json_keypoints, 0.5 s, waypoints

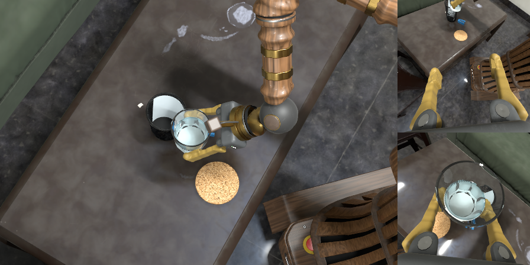R 464 -322 571, 74 -20 -64, -26 -97 0, 74. L 445 94 671, -10 -78 -62, -92 -16 35, 100. Camera 589 71 1874, -10 -29 -95, -97 26 2
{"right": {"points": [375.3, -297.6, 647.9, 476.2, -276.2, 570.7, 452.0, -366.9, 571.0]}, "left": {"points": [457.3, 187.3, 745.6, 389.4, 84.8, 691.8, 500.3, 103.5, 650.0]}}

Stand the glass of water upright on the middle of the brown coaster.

{"right": {"points": [334.7, -234.1, 564.4, 432.8, -209.7, 487.1, 417.2, -292.8, 487.4]}, "left": {"points": [457.1, 187.6, 745.6, 389.1, 85.3, 691.7, 500.1, 103.9, 650.0]}}
